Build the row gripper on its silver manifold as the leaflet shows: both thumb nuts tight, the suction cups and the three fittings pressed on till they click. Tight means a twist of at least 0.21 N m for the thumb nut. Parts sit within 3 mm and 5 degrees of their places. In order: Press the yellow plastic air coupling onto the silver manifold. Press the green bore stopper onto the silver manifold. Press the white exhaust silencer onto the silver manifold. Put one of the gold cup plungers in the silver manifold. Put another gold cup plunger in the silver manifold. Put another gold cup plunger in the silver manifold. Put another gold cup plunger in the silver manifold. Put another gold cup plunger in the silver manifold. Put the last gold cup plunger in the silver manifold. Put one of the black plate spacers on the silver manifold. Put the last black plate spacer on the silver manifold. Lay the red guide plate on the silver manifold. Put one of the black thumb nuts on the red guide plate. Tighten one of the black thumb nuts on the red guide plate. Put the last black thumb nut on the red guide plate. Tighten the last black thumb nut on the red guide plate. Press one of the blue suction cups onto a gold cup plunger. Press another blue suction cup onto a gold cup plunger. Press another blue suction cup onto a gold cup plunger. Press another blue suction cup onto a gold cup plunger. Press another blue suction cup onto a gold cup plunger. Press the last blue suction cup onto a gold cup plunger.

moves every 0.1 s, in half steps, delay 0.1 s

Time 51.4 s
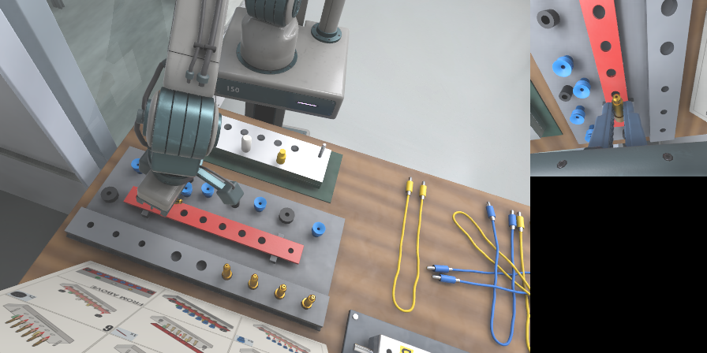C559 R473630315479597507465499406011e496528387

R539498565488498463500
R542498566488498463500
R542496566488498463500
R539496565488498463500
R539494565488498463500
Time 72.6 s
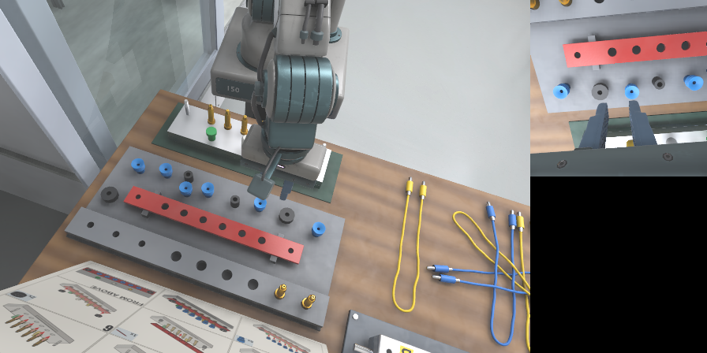C559 R518623314500600500404500529024e513522394

R513502389
R512504392
R513508398
R512512412
R509516439
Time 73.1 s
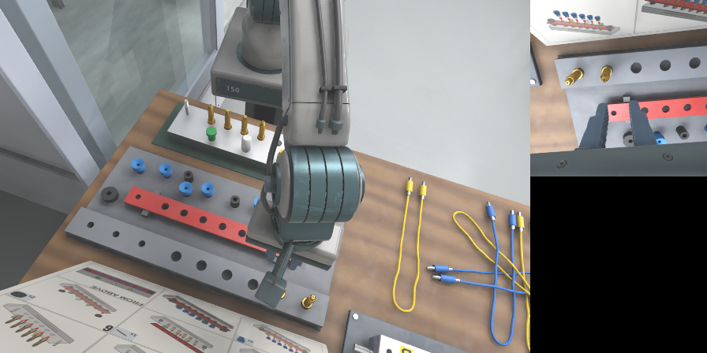C559 R521625285500600500404500529024e514538371

R504516466
R501510486
hold
hold
hold
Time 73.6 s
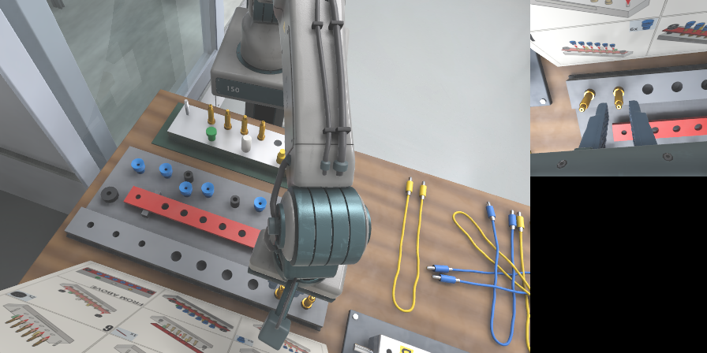C559 R522627279500600500404500529024e515546364

R499512503
R500524504
R500532504
R500534500
R500532500
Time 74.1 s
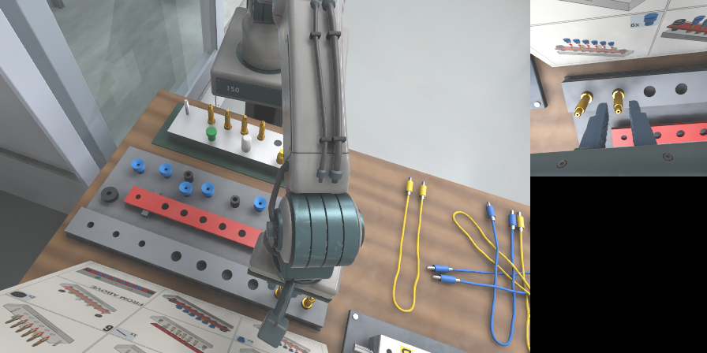C559 R522632279500600500404500529024e515547364

R500526500
R500514500
hold
hold
R500498500500500500476
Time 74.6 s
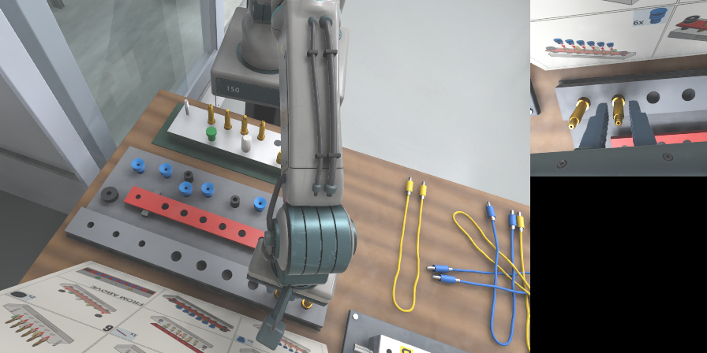C559 R522637279500600500404500529024e515548362

hold
R500500500
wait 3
R501478502
R499458507
R499444535
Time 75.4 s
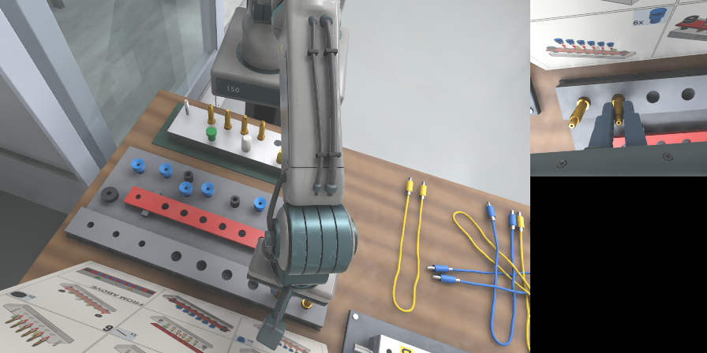C559 R522636279500600500404500529011e515548363

R499446567
R499458595
R497472608
R495482613
R496482615
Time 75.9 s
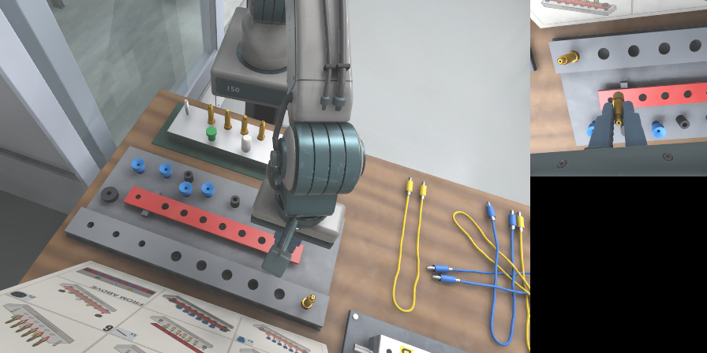C559 R522624298500600499404500529011e514531379

R499484616
R499484616
R498484614
R498484614
R498486614
